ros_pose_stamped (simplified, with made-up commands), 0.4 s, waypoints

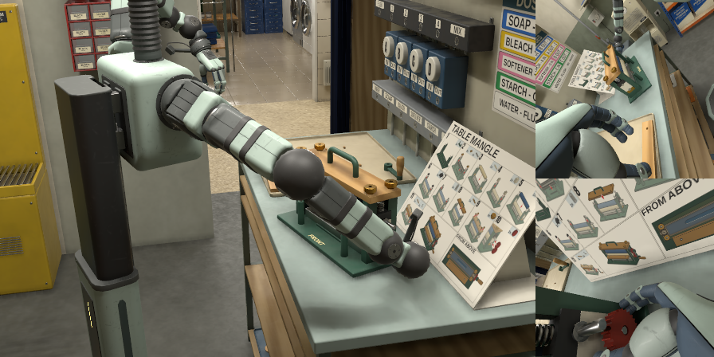R 425 -405 934, 3 100 -2, 76 -4 -64, 58, tips 13 4 104, 19 74 105, 6 75 105, -8 34 51. L 351 320 1143, 2 0 -100, -25 97 -1, 37, tips 13 -14 104, 20 -64 105, 5 -64 105, -9 -34 55. Base. Camera -425 -1380 1605, 45 81 -38, 87 -50 -3
right_pose: {position: {x: 0.4250, y: -0.4045, z: 0.9338}, orientation: {x: -0.653, y: -0.290, z: -0.306, w: 0.629}}
right_gripper: {position: 0.0579}
right_thumb: {thumb_x: 0.0127, thumb_y: 0.0041, thumb_z: 0.1041}
right_index: {index_x: 0.0194, index_y: 0.0743, index_z: 0.1048}
right_middle: {middle_x: 0.0056, middle_y: 0.0749, middle_z: 0.1054}
right_ring: {ring_x: -0.0081, ring_y: 0.0344, ring_z: 0.0515}
left_pose: {position: {x: 0.3508, y: 0.3200, z: 1.1433}, orientation: {x: -0.125, y: 0.992, z: -0.003, w: 0.011}}
left_gripper: {position: 0.0366}
left_thumb: {thumb_x: 0.0129, thumb_y: -0.0144, thumb_z: 0.1041}
left_index: {index_x: 0.0196, index_y: -0.0637, index_z: 0.1054}
left_middle: {middle_x: 0.0051, middle_y: -0.0636, middle_z: 0.1052}
left_ring: {ring_x: -0.0088, ring_y: -0.0341, ring_z: 0.0551}
base: {forward: 0.0000, left: 0.0000, turn_left: 0.000}

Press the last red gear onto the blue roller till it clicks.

right_pose: {position: {x: 0.4247, y: -0.4150, z: 0.9344}, orientation: {x: -0.652, y: -0.288, z: -0.307, w: 0.631}}
right_gripper: {position: 0.0567}
right_thumb: {thumb_x: 0.0127, thumb_y: 0.0041, thumb_z: 0.1046}
right_index: {index_x: 0.0198, index_y: 0.0739, index_z: 0.1048}
right_middle: {middle_x: 0.0056, middle_y: 0.0742, middle_z: 0.1050}
right_ring: {ring_x: -0.0081, ring_y: 0.0335, ring_z: 0.0554}
left_pose: {position: {x: 0.3508, y: 0.3197, z: 1.1434}, orientation: {x: -0.125, y: 0.992, z: -0.004, w: 0.011}}
left_gripper: {position: 0.0371}
left_thumb: {thumb_x: 0.0126, thumb_y: -0.0141, thumb_z: 0.1043}
left_index: {index_x: 0.0196, index_y: -0.0640, index_z: 0.1054}
left_middle: {middle_x: 0.0051, middle_y: -0.0640, middle_z: 0.1053}
left_ring: {ring_x: -0.0088, ring_y: -0.0340, ring_z: 0.0546}
base: {forward: 0.0000, left: -0.0005, turn_left: -0.001}
